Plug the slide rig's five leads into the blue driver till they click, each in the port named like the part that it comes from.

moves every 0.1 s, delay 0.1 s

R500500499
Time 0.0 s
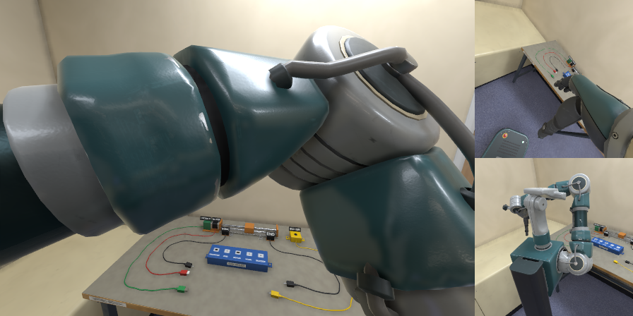C513 R441564264499600498480502598096t515488623i521606624m504606625r487607622l472604602e518502281 E487512

E497508
E491526
E486541
E486542
hold
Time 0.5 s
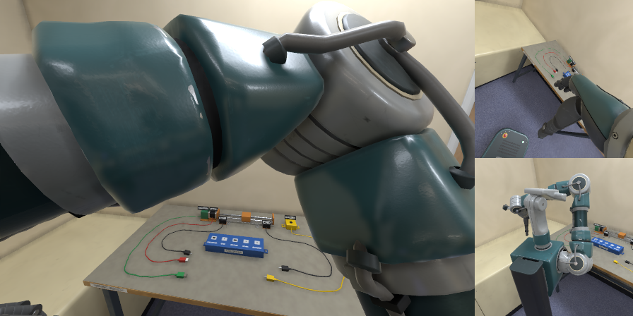C519 R440562262500600498476502597096t515488623i521606624m504606625r487607622l472604602e516499282 E484519

hold
hold
hold
hold
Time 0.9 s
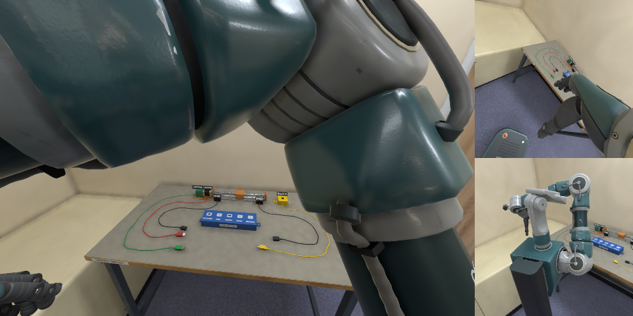C523 R439560261500600498474502597096t515488623i521606624m504606625r487607622l472604602e514497282 E483523

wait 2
Re498503503
Re494509510
Re490515516
Re491513514
hold
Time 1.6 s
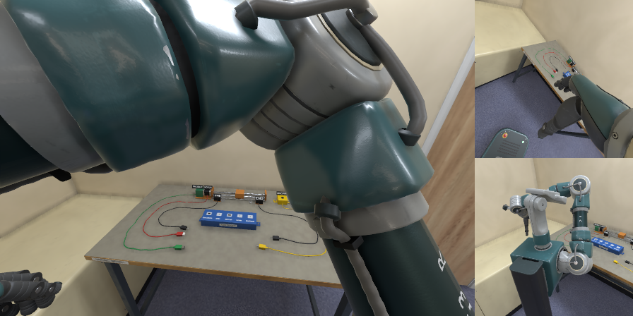C523 R439560261500600498474502597096t515488623i521606624m504606625r487607622l472604602e512501286 E483523

hold
hold
B501502499
B503508496
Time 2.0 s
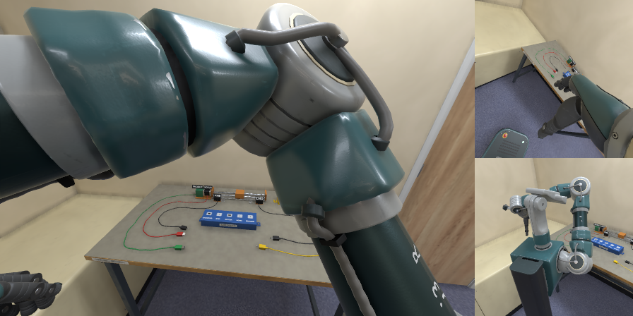C523 R439560260500600498474502597096t515488623i521606624m504606625r487607622l472604602e511502288 E483523

R499500499 B507516492
B511525488
B515534485
B518541481
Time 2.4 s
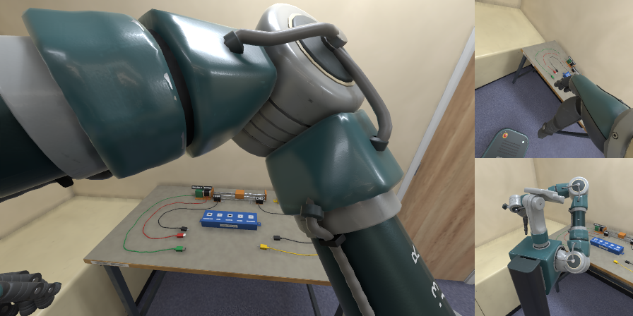C523 R438560260499600498474502597096t515488623i521606624m504606625r487607622l472604602e508502288 E483523

B520547478
B523552475
B525556473
B526558472
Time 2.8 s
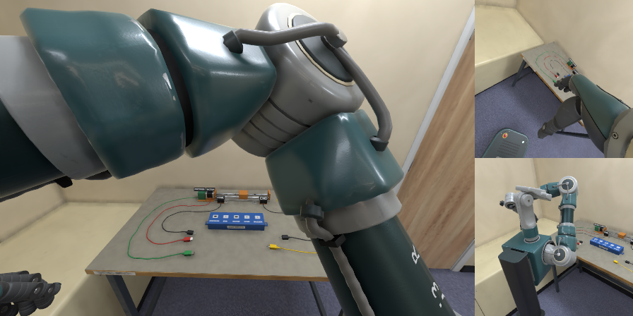C523 R439560261499600498474502597096t515488623i521606624m504606625r487607622l472604602e508502288 E483523

B527559472
B527560471
B526559471
B525557472
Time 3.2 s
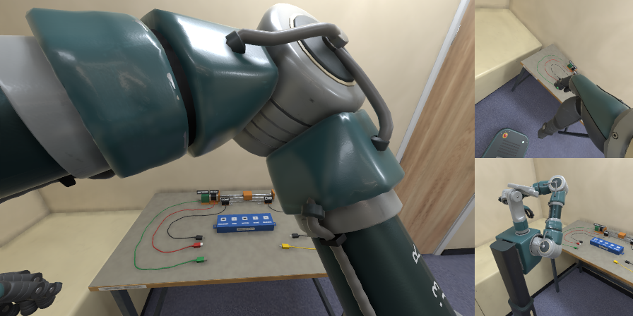C523 R439560261500600498474502597096t515488623i521606624m504606625r487607622l472604602e509502288 E483523

B524553475
B522549477
B519543479
B516537482
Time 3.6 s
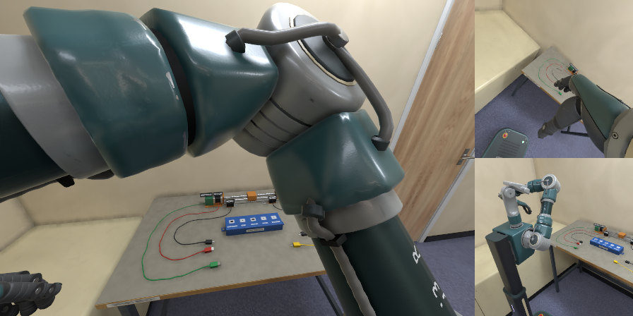C523 R439560260500600498474502597096t515488623i521606624m504606625r487607622l472604602e510502288 E483523

B512529486
B508521490
B505512494
hold
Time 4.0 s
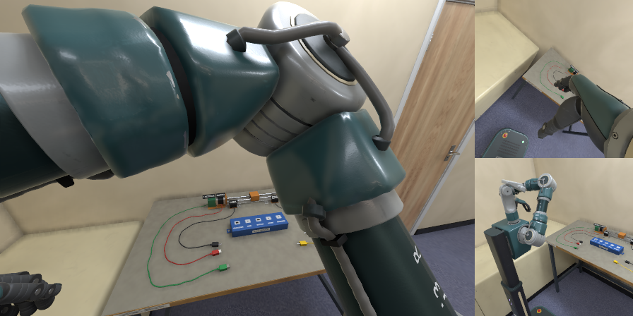C523 R439560260500600498474502597096t515488623i521606624m504606625r487607622l472604602e512502287 E483523

hold
hold
hold
hold
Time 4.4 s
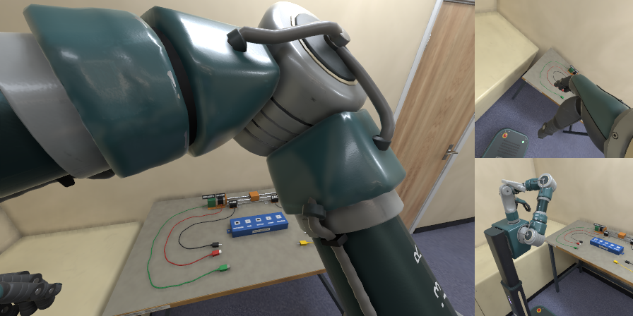C523 R439560260500600498474502597096t515488623i521606624m504606625r487607622l472604602e511502287 E483523

hold
R500502499
R500507499e500508500
R500515498e500516500
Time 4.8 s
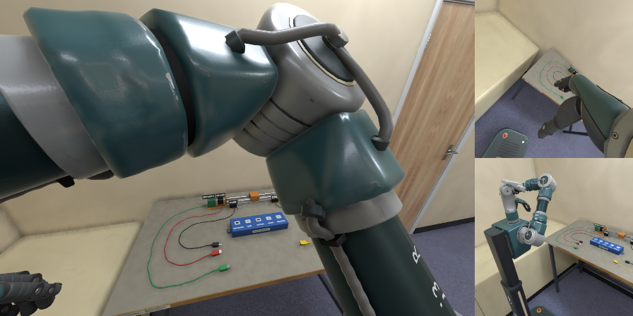C523 R439561261500600498474502597096t515488623i521606624m504606625r487607622l472604602e511503288 E483523

R500521498e500521500
R500525499e499522501
R500525499e499522501
R500522499e500521501
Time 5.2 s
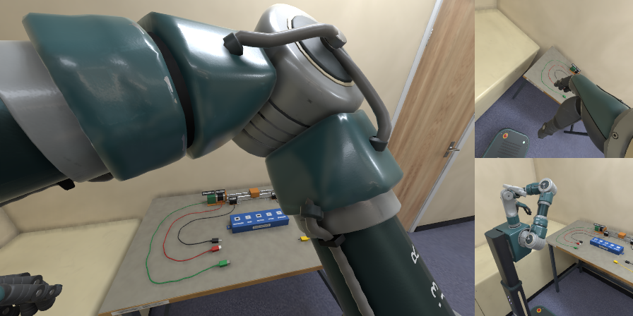C523 R439562261500600498474502597096t515488623i521606624m504606625r487607622l472604602e511504288 E483523

R501520499e500521501
R501520499e500521501
R500520499e500520500
R500519498e500520500
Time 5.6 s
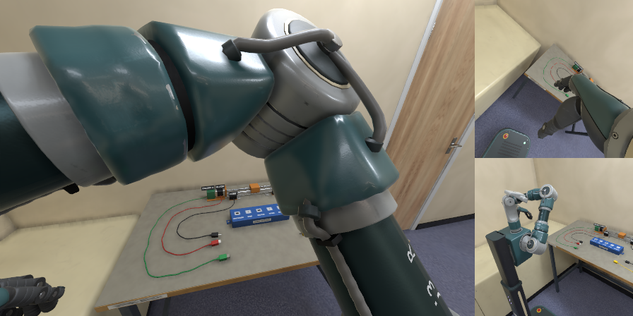C523 R439562261500600498474502597096t515488623i521606624m504606625r487607622l472604602e511504288 E483523

R500518498e500520500
R500519499e500520500
R500519499e501520500
R500519499e501520500
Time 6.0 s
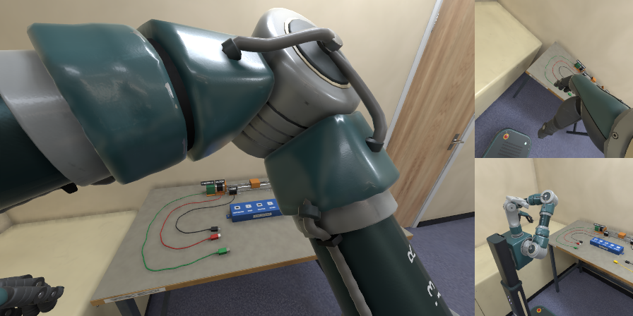C523 R439562260500600498474502597096t515488623i521606624m504606625r487607622l472604602e511503288 E483523

R500516499e501520499
R500510499e501515499
hold
hold
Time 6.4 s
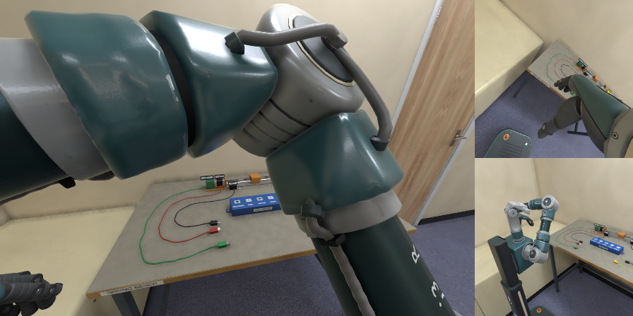C523 R439560261500600498474502597096t515488623i521606624m504606625r487607622l472604602e511502288 E483523

hold
hold
hold
hold
Ri498500500m500487500r500495501
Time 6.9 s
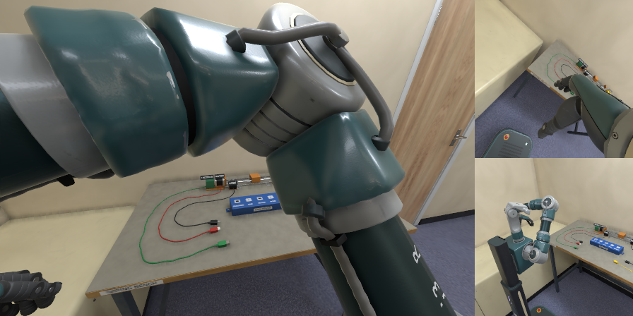C523 R439560261500600498474502597096t515488623i521606624m504606625r487607622l472604602e511502288 E483523

Ri496500500m500461491r500472499l501485506
Ri495500500m501444468r501440477l505454502
Rm502455454r502442452l507437477
Ri498500500m502478461r505468448l506454454
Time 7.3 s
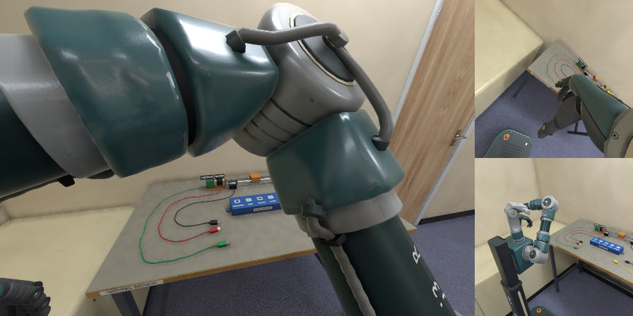C523 R439560261500600498474502597074t515488623i516604624m505549595r488547598l474556603e511502288 E483523

Rm501495480r502494469l504483458
Rr500500490l501499481
Rm500500498r500500498l500502495
R501501501t500504501i500496501r500500498l501501497
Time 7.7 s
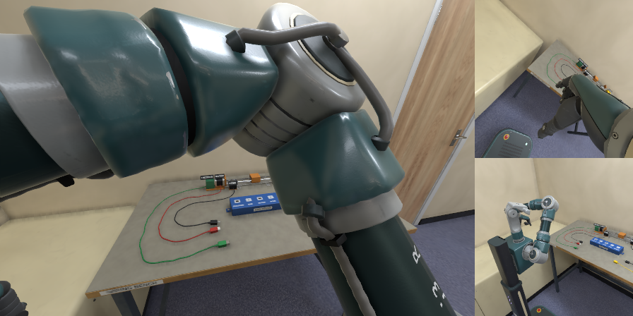C523 R439560261500600498474502597072t515488623i515605624m506544575r490540567l478538562e511502288 E483523

R502503505500500499500t500510501i500490501e507495496
R504506513501501497500t500512501i500489501r500500499e512490493
R506509523501501496500t500513500i500487500e516489494
R509513532501501495500t500512500i500487500e515497504
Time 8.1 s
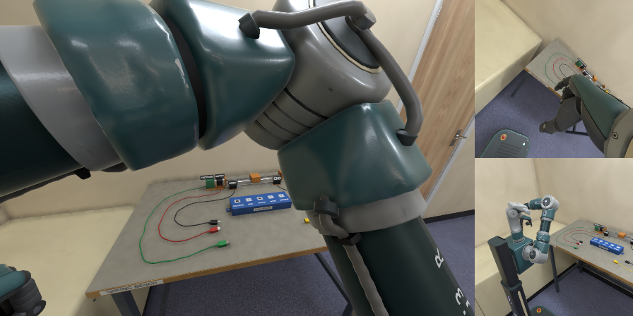C523 R440562265503600499475502597055t515499624i515594625m506544574r490540566l479539560e514500286 E483523

R511517541501502494500t500513500i500487500e512507515
R512520548502503493500t500514500i500487500e510512520
R513520550502502492500t500512500i500488500e510513520
R513520550502502491500t500510500i500489500e509515520
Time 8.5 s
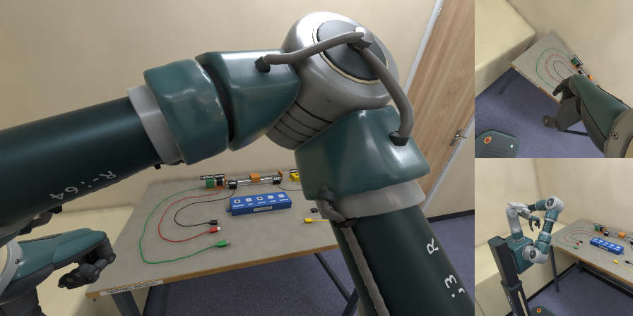C523 R446571286514599500478503597027t515517624i515575625m506544574r490540566l479539559e521503293 E483523

R513520550502502492500t500508500i500496500e508520524
R513521550502502492500t500502500i500496500e507521523
R513521550502502492500t500503500i499498500
R513521550503503492500t500504499i500494499
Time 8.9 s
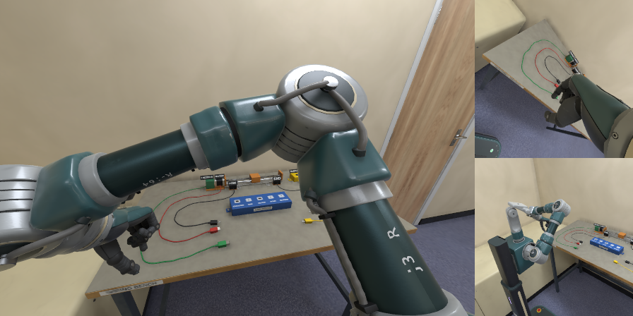C523 R453580309526597501481504598018t515523624i515569625m506544574r490540566l479539559e524511302 E483523

R513521550503503492500t500501500i500499500
R513521550502502492500t500504499i500496499
R512520550502502492500t500500501i500502500
R512520550502502492500
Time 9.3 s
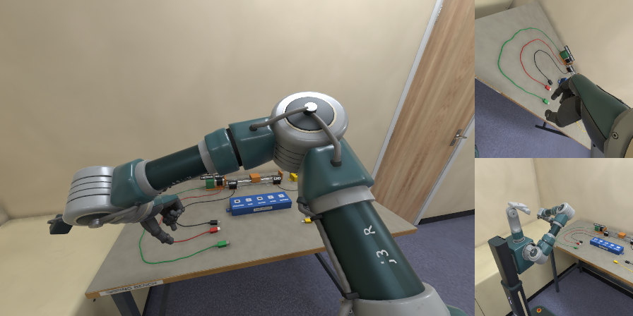C523 R459589331538593502486504599013t515527624i515566625m506544574r490540566l479539559e525519308 E483523

R512521550503502493500
R513521550503502493500t500499500
R512521551502502492500
R512521550502502492500e493529513
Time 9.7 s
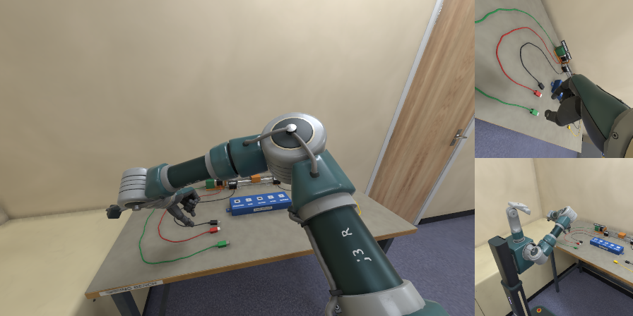C523 R465596350547588503489503599016t515525625i516568625m506544574r490540566l479539559e524525311 E483523

R511521549503502493500e493532513
R512522546503502493500e491532511
R509523538502501493500e488534510
R507523529502501493500e489534508
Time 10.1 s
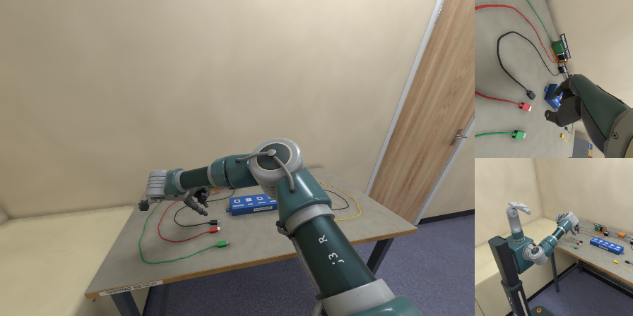C523 R471607373558581503492502600016t515525625i516568625m506544574r490540566l479539559e520541317 E483523

R504521520502501494500e489529505
R502518511502501496500
R500513503502501497500
R499508499
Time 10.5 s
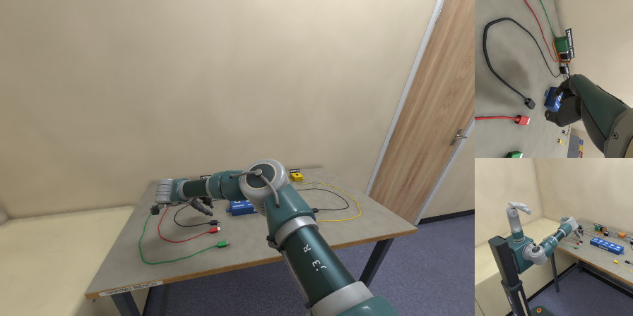C523 R474615379564577503495501600016t515525625i516568625m506544574r490540566l479539559e516550319 E483523

R499503498
hold
hold
hold
hold
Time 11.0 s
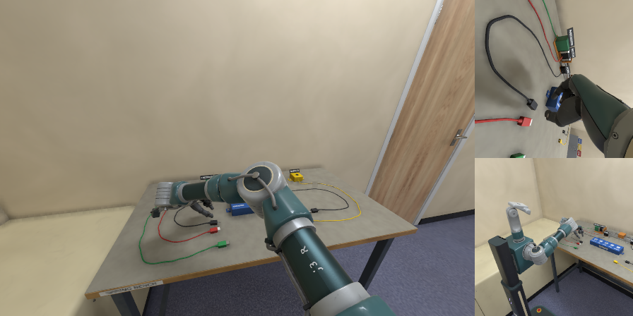C523 R473616379564577503494500600016t515525625i516568625m506544574r490540566l479539559e516550319 E483523

hold
hold
R499499498
hold
hold
R500499498
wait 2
R500503498
R500508497e500510502
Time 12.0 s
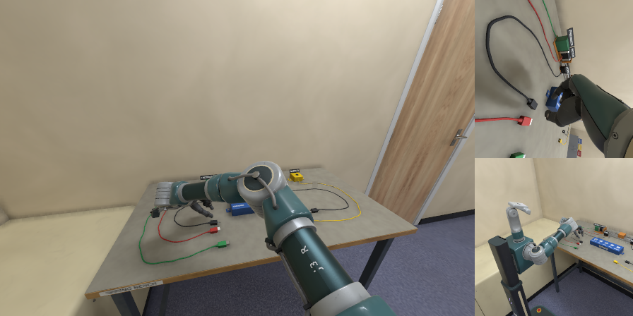C523 R473616379564577504494500600016t515525625i516568625m506544574r490540566l479539559e516550319 E483523

R500514495500499500500e503517504
R500519495
R501521496500499500500
R501518497
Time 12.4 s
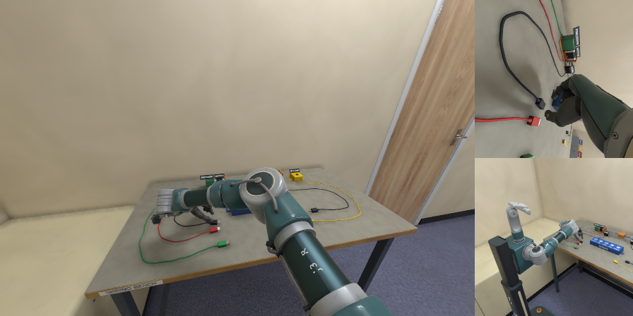C523 R474624377564577504493500600016t515525625i516568625m506544574r490540566l479539559e517556320 E483523

R501514497
R501508498
R500504499
hold
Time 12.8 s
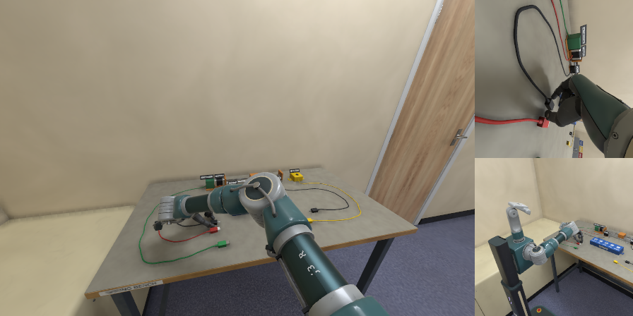C523 R474628377564577504493500600016t515525625i516568625m506544574r490540566l479539559e517558320 E483523

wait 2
Rt500506500i499498501
Ri499497501
Rt500506500i500496500
Rt500505500i501493500
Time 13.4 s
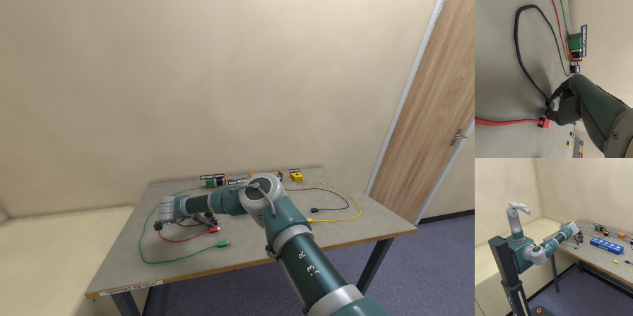C523 R474628377564577504493500600011t515529625i515567626m506544574r490540566l479539559e517558320 E483523

Rt500505500i501493500
Rt500505500i500494500
Rt501510496i501490496m500500499
Rt502523490i504477490m500500497r500500497l500500498
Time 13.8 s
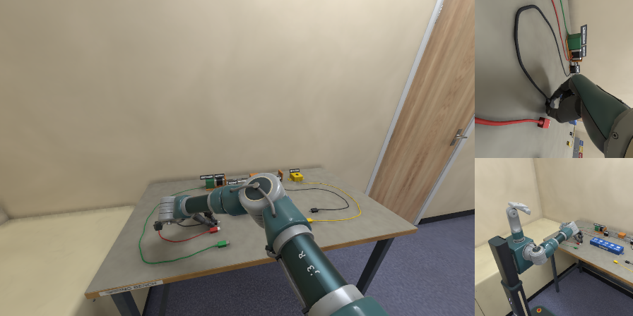C523 R474628377564577504493500600005t515533625i515562626m506544574r490540566l479539559e517558320 E483523

Rt504534483i507467483
Rm500500497r500500497l501500497
Rt504533484m500500497r500500497
Rm500500497r500500497l501500498
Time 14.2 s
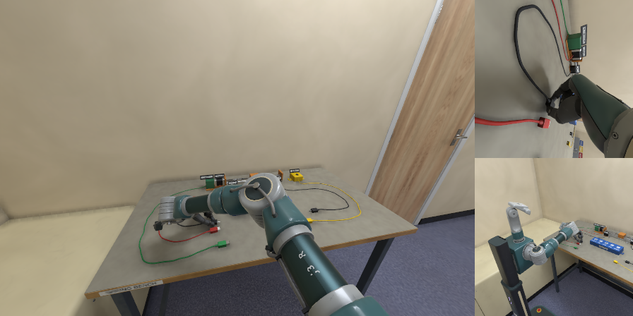C523 R474628377564577504493500600003t515535624i515561625m506544571r490540562l479539557e517558320 E483523

Rm500500497r500500497l500500498
hold
Rm500500497r500501497l500500498
R500497499501500500500
R500493498501501501500m500500497l500501498
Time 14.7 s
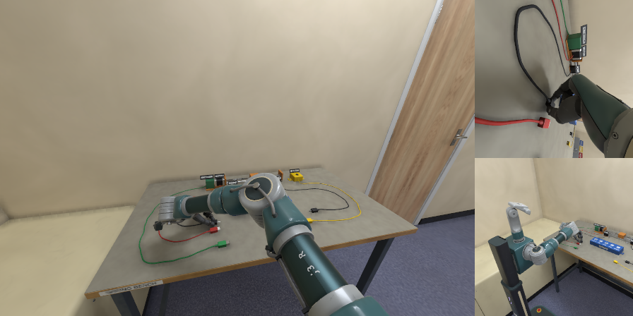C523 R474628377564577505493500600003t515535624i515561625m506544566r491541558l479539553e517558320 E483523

R501487498502502502500
R504480499504504505500m500501497r499501499
R510475500507507508500
R519472501510510512500r499501499l500501499
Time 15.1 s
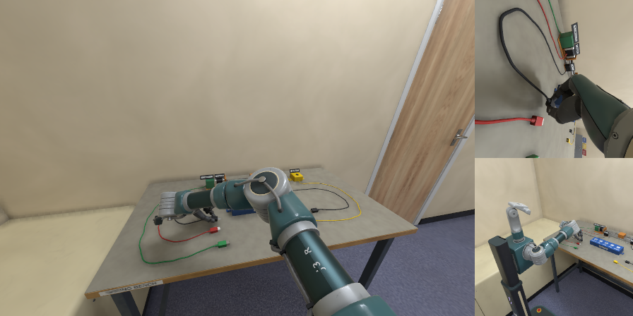C523 R476621377559581506499494600003t515535624i515561625m506545563r490541557l479540552e522553321 E483523

R529472501512513515500
R539475502514516517500
R545479503516518519500r500502499l500501499
R548481503516518520500
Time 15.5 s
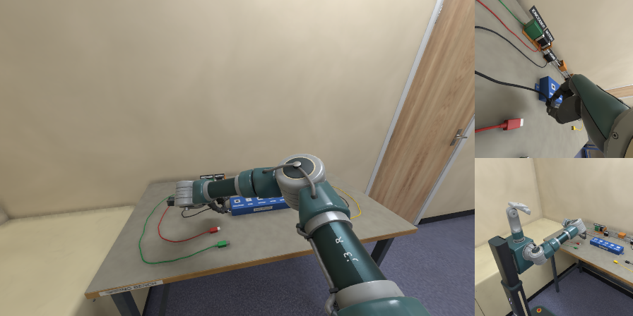C523 R489612379541590511521478595003t515535624i515561625m506545562r490542556l478541551e535547321 E483523

R549482503516518520500
R550484503517518520500
R549487504517518520500
R549490505517518520500
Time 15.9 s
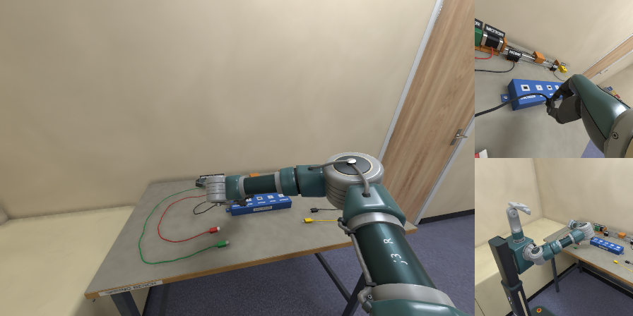C523 R511604381515594530557467576003t515535624i515561625m506545562r490543556l478542551e565545317 E483523

R549493507516519520500
R550495507516519520500
R548497509517518520500
R542498511517517520500
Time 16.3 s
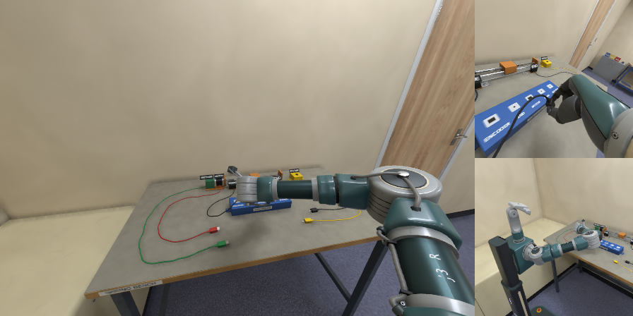C523 R532602386498586551583473549003t515535624i515561625m506545562r490543556l478542551e583551309 E483523

R533501515516517519500
R522504520515516518500
R512507525513515516500
R503511527510512512500
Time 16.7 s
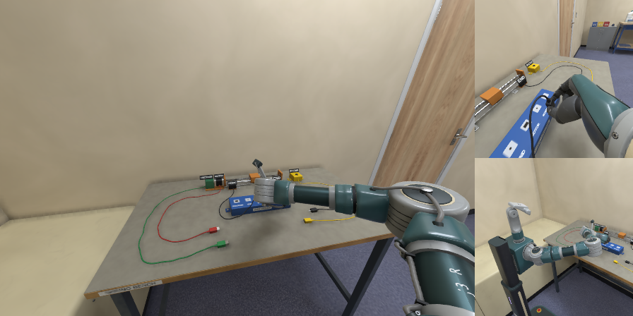C523 R543603395491571569597490523003t515535624i515561625m506545562r490543556l478542551e587557308 E483523

R497513526508508509500
R495514521505504505500
R497512516502502502500
R498508510
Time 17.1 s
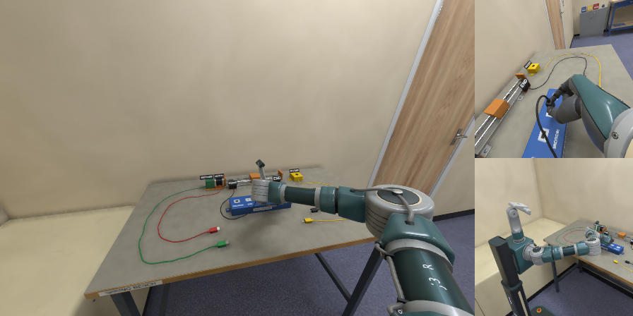C523 R542609406491565575599497514003t515535624i515561625m506545562r490543556l478542551e580561312 E483523

R499504504
R499501501501500500500
hold
hold
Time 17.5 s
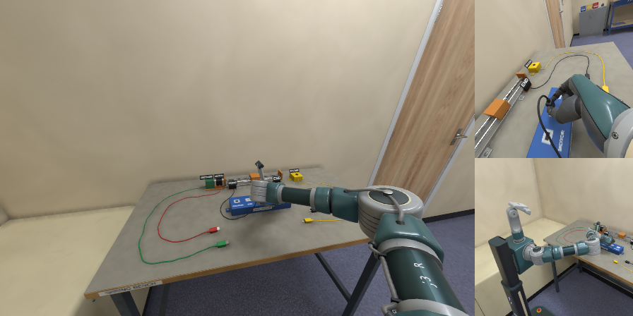C523 R542610407491564576599497514003t515535624i515561625m506545562r490543556l478542551e579562313 E483523

hold
Rt506532484i507467483
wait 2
R499502499500499501500
R499506499500499502500
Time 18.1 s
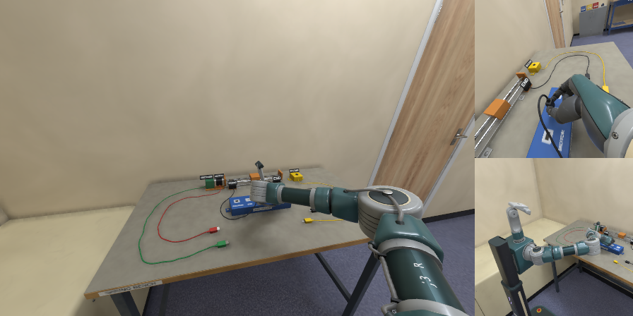C523 R542610407491565576599498514003t516535624i515561625m506545562r490543556l478542551e579562313 E483523

R499507499
R499506499
R499506498
R500505498
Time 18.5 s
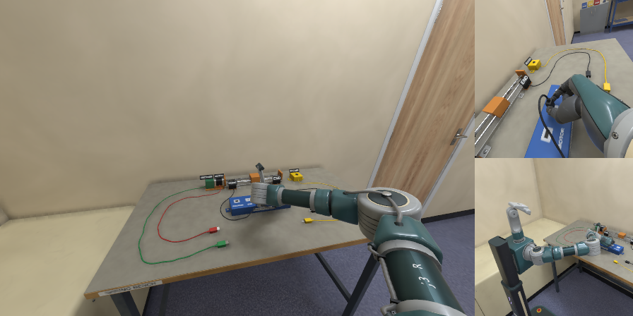C523 R541613407489564576599499515003t516535624i515561625m506545562r490543556l478542551e579563313 E483523

R499505499
hold
hold
Rt504532485
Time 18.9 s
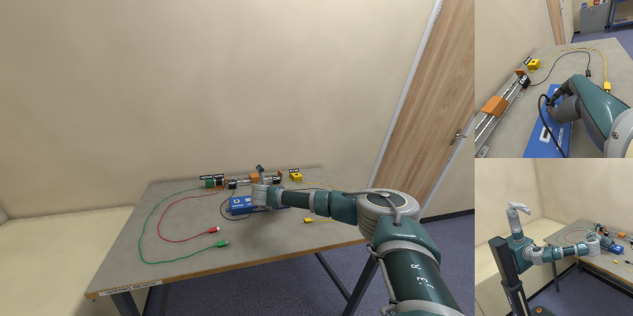C523 R541614408489564576599499515003t516535624i515561625m506545562r490543556l478542551e579563313 E483523

hold
R498505499500499499500
R497509498500499497500
R497512498500500496500
R497513498500500496500
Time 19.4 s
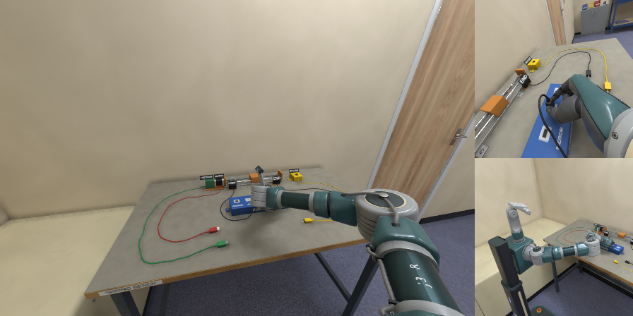C523 R541615408491564576599496515003t516535624i515561625m506545562r490543556l478542551e578564314 E483523

R497516499500500496500
R497518499499500496500t502532485
R496514499499500497500
hold
